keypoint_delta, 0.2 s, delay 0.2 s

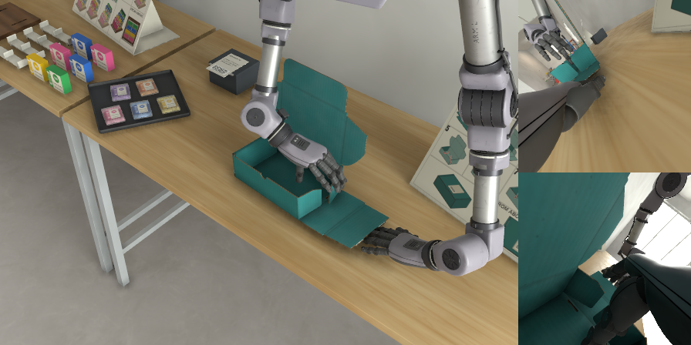R 150 1011 1093, 30 94 -17, 83 -34 -44, 96, tips 15 -12 123, 26 104 125, 5 106 125, -16 106 121, -39 101 104. L 331 1121 915, -11 98 13, 65 18 -74, 30, tips 55 -104 74, 30 -144 97, 5 -153 102, -20 -145 98, -44 -121 87. Base. Camera 1915, 0 67 74, 100 0 0

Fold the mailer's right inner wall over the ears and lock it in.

R499500497500501500500501500t500501500i501501500m500499500r500500500l500501500 L500500500503501496497499503t500500500i500500500m500500499r500500500l500498497 B500500500
